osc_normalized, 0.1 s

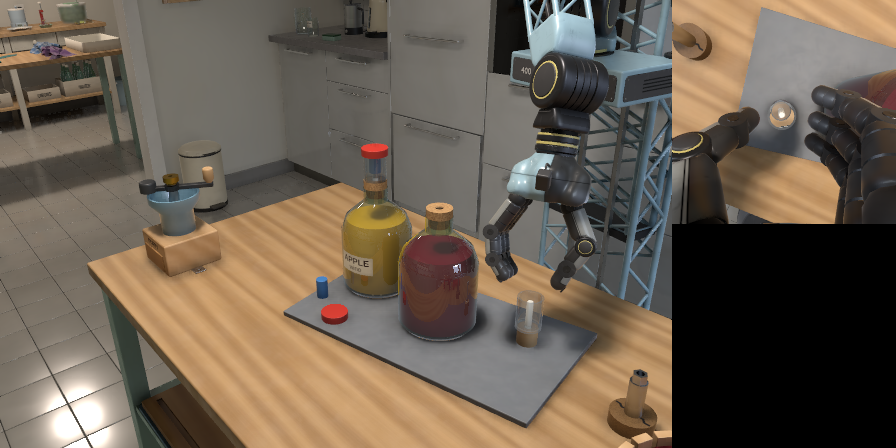R 682 548 139, 30 18 -94, 58 -82 3, 54, tips 0 -40 176, 30 37 178, 0 37 178, -30 37 178. Camera 1283 1158 600, -38 -83 -42, -90 43 -5

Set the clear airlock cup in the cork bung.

[0.001, 0.000, 0.000, 0.000, 0.000, 0.000, 0.29, 0.000, 0.000, 0.000, 0.000, 0.000, 0.000, 0.000, 0.000, 0.000, 0.000, 0.000, 0.000]
